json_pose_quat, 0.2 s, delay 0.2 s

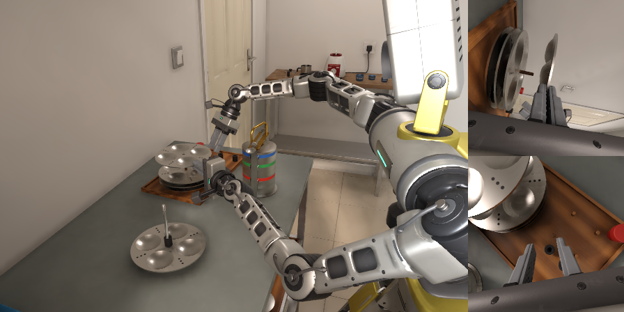R 556 -471 74, 39 31 -86, 62 -79 0, 34. L 563 -252 111, 71 -71 0, 0 0 100, 3. Base. Camera 302 654 581, 15 -89 -43, -99 -15 -2
{"right": {"position": [0.556, -0.471, 0.074], "rotation": [0.085, -0.912, -0.316, -0.246], "gripper": 0.034}, "left": {"position": [0.563, -0.252, 0.111], "rotation": [0.652, 0.655, 0.270, 0.270], "gripper": 0.003}, "base": [0.000, 0.000, 0.000]}

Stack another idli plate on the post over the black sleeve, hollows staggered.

{"right": {"position": [0.556, -0.474, 0.069], "rotation": [0.083, -0.914, -0.313, -0.245]}, "left": {"position": [0.551, -0.168, 0.132], "rotation": [0.642, 0.640, 0.300, 0.299], "gripper": 0.000}}
